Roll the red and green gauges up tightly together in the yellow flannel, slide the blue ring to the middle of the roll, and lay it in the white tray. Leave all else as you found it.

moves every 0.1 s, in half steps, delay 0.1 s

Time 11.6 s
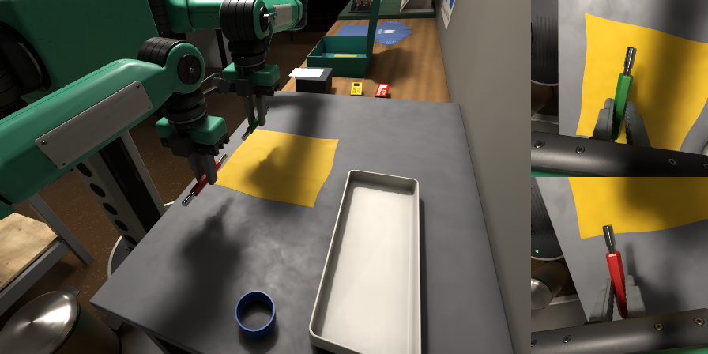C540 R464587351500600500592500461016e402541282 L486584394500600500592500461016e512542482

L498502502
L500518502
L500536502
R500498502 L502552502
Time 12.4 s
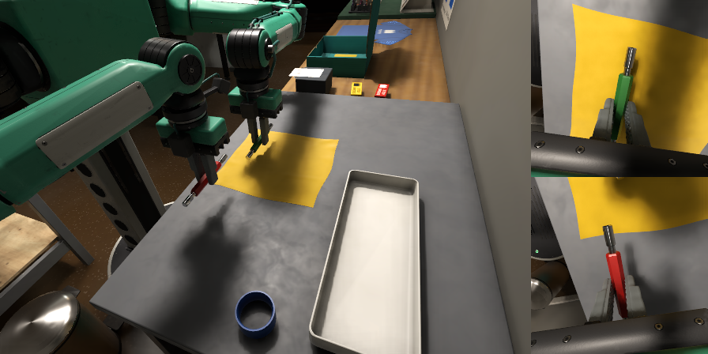C540 R464587351500600500592501461016e402542282 L487600394500600500592500461016e511551483

L500524502500500498515
L498512502500500498506
L498502502
hold
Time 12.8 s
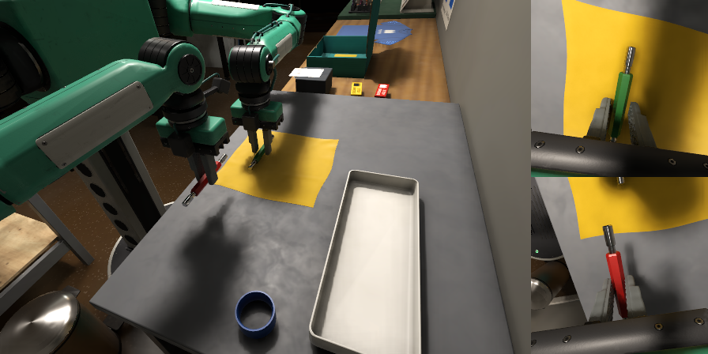C540 R464587351500600500592500461016e402541282 L487604394500600500592500461022e511553483

L499494504
L499468506
L500442516
L503440545e508462540
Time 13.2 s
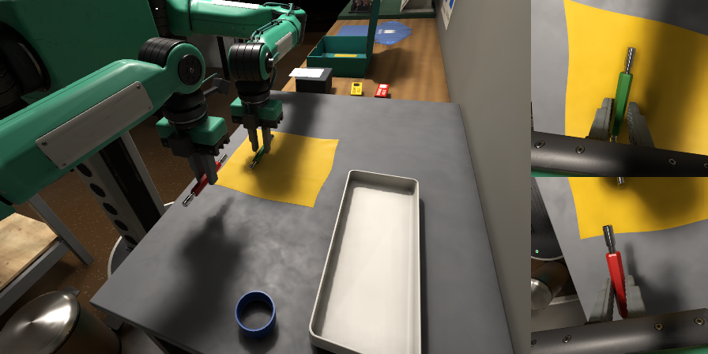C540 R464587351500600500592501461016e402542282 L487602394500600500592500461022e511551484

R499498506 L507452576500500500503e505472572
R507498523 L510466598e500486597
R514498543 L508478606e493488604
R519500560 L510486609
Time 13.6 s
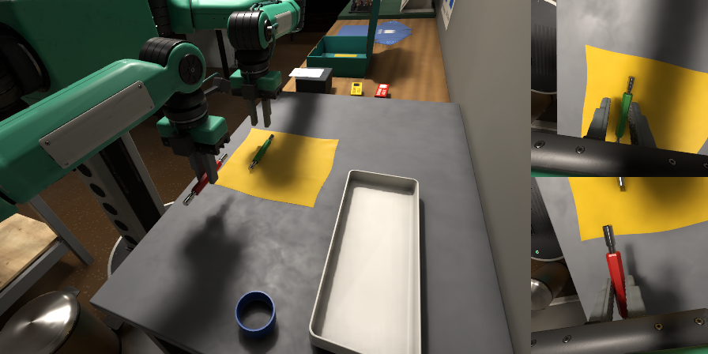C540 R464587353500600500592500461016e404542283 L488591409501600500592499461025e512545498

R522500570e568500534 L511486605
R524502580e576498544 L508488594
R527502587 L506488580
R529500587 L505492561
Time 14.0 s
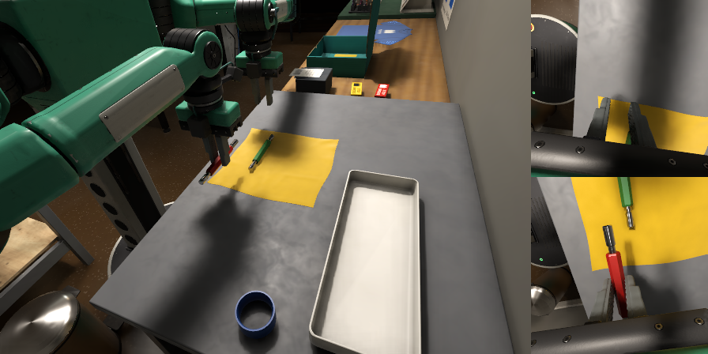C540 R469588368499600500592501461016e418542290 L490588431501600500592499461025e507543522

R530500585 L503494545
R525502579 L500494524
R520502570
R518500557502502498500
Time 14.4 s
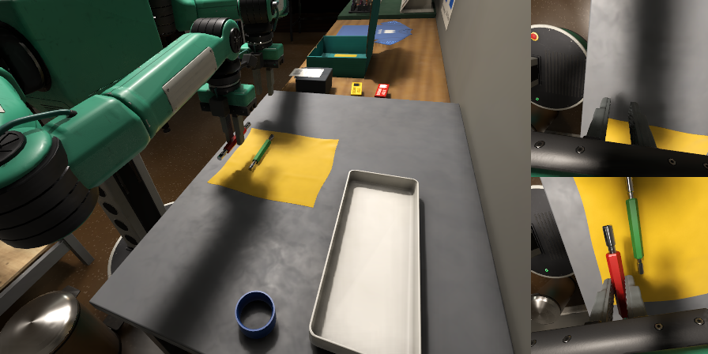C540 R476588387499600499592500461016e434543304 L491587442500600500592500461025e502542533

R514500543
R505498523
R499498506
hold
